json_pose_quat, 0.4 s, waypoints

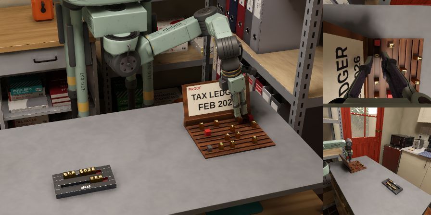R 567 315 67, 1 24 -97, 100 -4 0, 24. Base. Camera 1943 -467 998, -81 29 -51, 34 94 0
{"arm": {"position": [0.567, 0.315, 0.067], "rotation": [0.084, -0.716, -0.687, -0.086], "gripper": 0.024}, "base": [0.000, 0.000, 0.000]}

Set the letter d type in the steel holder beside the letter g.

{"arm": {"position": [0.567, 0.331, 0.070], "rotation": [0.006, -0.721, -0.693, -0.008]}}
